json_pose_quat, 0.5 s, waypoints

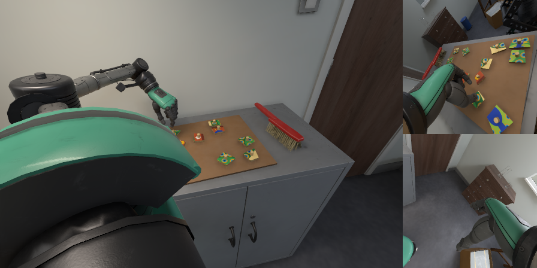R 320 -300 1205, 0 0 -100, 100 0 0, 96, tips 15 -12 123, 21 106 124, 4 106 125, -13 107 122, -28 104 102. L 226 651 991, 0 0 -100, -49 87 0, 15, tips 15 -26 124, 15 -68 125, 6 -44 74, -10 -40 66, -21 -39 60. Base. Head 60 35. Camera 79 77 1357, 36 71 -60, 86 -50 -7
{"right": {"position": [0.320, -0.300, 1.205], "rotation": [0.000, -0.707, -0.707, 0.003], "gripper": 0.096, "thumb": [0.015, -0.012, 0.123], "index": [0.021, 0.106, 0.124], "middle": [0.004, 0.106, 0.125], "ring": [-0.013, 0.107, 0.122], "little": [-0.028, 0.104, 0.102]}, "left": {"position": [0.226, 0.651, 0.991], "rotation": [0.002, -0.251, 0.968, 0.002], "gripper": 0.015, "thumb": [0.015, -0.026, 0.124], "index": [0.015, -0.068, 0.125], "middle": [0.006, -0.044, 0.074], "ring": [-0.010, -0.040, 0.066], "little": [-0.021, -0.039, 0.060]}, "base": [0.000, 0.000, 0.000], "head": [1.049, 0.606]}

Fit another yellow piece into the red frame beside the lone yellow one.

{"left": {"position": [0.221, 0.596, 0.992], "rotation": [0.000, 0.061, 0.998, 0.000], "thumb": [0.015, -0.026, 0.125], "index": [0.015, -0.068, 0.126], "little": [-0.022, -0.039, 0.060]}, "head": [1.048, 0.606]}
